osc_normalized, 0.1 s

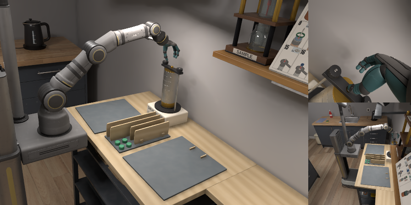R 696 11 1204, 21 -1 -98, 98 -1 21, 41, tips 13 12 104, 20 66 105, 5 66 106. Base. Camera -255 -1155 1663, 54 72 -44, 82 -56 8

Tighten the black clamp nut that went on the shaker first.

[-0.002, -0.111, -0.005, 0.000, 0.000, 0.000, -0.04, 0.000, 0.000, 0.000, 0.000, 0.000, 0.000, 0.000, 0.000, 0.000, 0.000, 0.000, 0.000]
